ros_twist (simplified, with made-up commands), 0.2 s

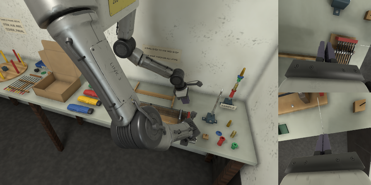R 370 -9 47, 0 43 -90, 100 0 0, 0. L 348 232 73, 43 0 -91, 0 -100 0, 6. Base. Camera 314 -520 742, -25 72 -65, 95 32 -1

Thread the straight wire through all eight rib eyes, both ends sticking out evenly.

right_twist: {linear: {x: -0.002, y: 0.031, z: 0.000}, angular: {x: 0.00, y: 0.00, z: 0.00}}
right_gripper: {position: 0.000}
left_twist: {linear: {x: 0.000, y: 0.000, z: 0.000}, angular: {x: 0.00, y: 0.00, z: 0.00}}
left_gripper: {position: 0.008}
cmd_vel: {linear: {x: 0.002, y: 0.000}, angular: {z: 0.00}}
